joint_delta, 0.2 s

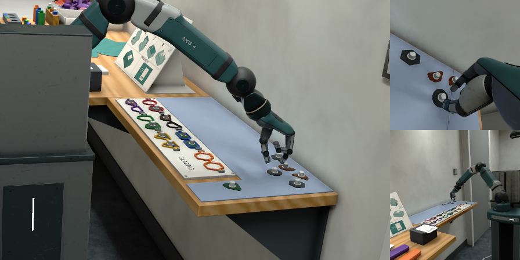R joints 107 33 91 17 0, -119 -627 43, -1 -4 -100, -30 -95 4, 12, tips 16 28 125, 15 66 126, 7 43 74. Torso joints 485. Base. Camera -1499 206 653, 87 -37 -33, -36 -93 11

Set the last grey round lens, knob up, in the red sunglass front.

R496516491492499501t500499500i500500500m500500500 B500500500
